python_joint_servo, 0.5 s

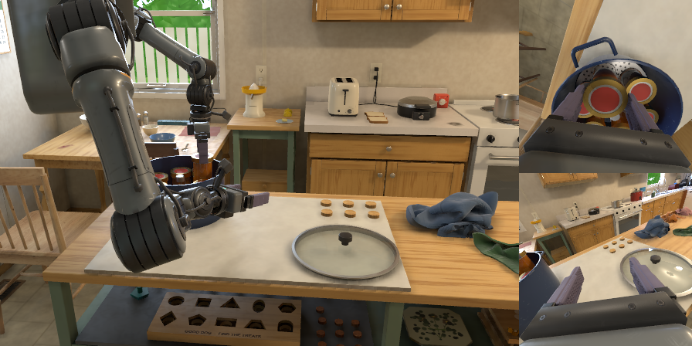R joints 12 39 -84 113 42 -13 -158, 375 -2 203, 79 58 -21, 59 -80 0, 84. L joints 93 77 -124 121 -62 -15 -56, 319 395 189, 0 0 -100, -9 -100 0, 73. Torso joints 709. Base. Camera 87 -1071 665, 26 90 -34, 96 -28 0
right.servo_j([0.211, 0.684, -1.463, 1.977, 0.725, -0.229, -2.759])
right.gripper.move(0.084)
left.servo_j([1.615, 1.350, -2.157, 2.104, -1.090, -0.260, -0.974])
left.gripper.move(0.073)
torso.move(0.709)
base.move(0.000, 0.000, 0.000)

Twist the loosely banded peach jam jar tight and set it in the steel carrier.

right.servo_j([0.212, 0.683, -1.463, 1.973, 0.725, -0.227, -2.757])
left.servo_j([1.408, 1.267, -2.130, 1.973, -0.914, -0.309, -1.047])
left.gripper.move(0.063)
torso.move(0.710)
